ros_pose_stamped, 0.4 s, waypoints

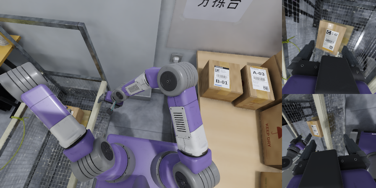R 329 249 655, 1 54 -84, 0 -84 -54, 94. L 270 557 574, 19 34 -92, 6 -94 -34, 94. Camera 32 8 1430, 45 6 -89, 14 -99 0
right_pose: {position: {x: 0.3294, y: 0.2488, z: 0.6547}, orientation: {x: -0.959, y: 0.003, z: -0.003, w: 0.282}}
right_gripper: {position: 0.0940}
left_pose: {position: {x: 0.2696, y: 0.5572, z: 0.5744}, orientation: {x: -0.980, y: -0.012, z: -0.100, w: 0.174}}
left_gripper: {position: 0.0940}

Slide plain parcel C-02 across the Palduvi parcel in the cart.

right_pose: {position: {x: 0.3293, y: 0.2488, z: 0.6547}, orientation: {x: -0.959, y: 0.003, z: -0.003, w: 0.282}}
left_pose: {position: {x: 0.2713, y: 0.5569, z: 0.5839}, orientation: {x: -0.980, y: -0.013, z: -0.101, w: 0.169}}
